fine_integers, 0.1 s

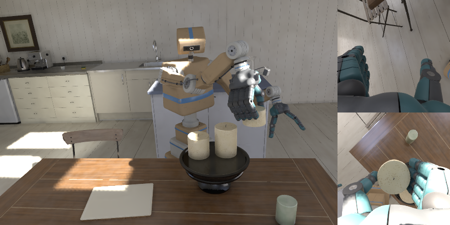R 768 -304 348, 32 2 -95, 5 -100 0, 82, tips 0 -56 180, 43 53 184, 14 53 184, -14 53 184, -43 53 184. L 632 251 29, 53 -23 -81, -79 -47 -39, 156, tips 0 97 180, 43 -93 183, 14 -93 183, -14 -93 183, -43 -93 183. Camera 1375 -1186 736, -76 55 -34, 61 79 -7
76833,-30386,34791,-30866,-717,-5163,8233,0,-5554,17983,4273,5258,18366,1424,5259,18366,-1424,5267,18366,-4273,5251,18366,63160,25055,2869,-24505,15550,-9171,15640,0,9662,18023,4273,-9338,18343,1424,-9338,18343,-1424,-9338,18343,-4273,-9338,18343

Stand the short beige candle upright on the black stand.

76575,-35261,36343,-30944,79,-5394,6759,0,-2745,17609,4273,4050,18273,1424,3951,18273,-1424,3957,18274,-4273,4044,18273,63159,25052,2877,-24497,15545,-9170,15640,0,9662,18022,4273,-9340,18342,1425,-9340,18342,-1424,-9340,18342,-4273,-9340,18342
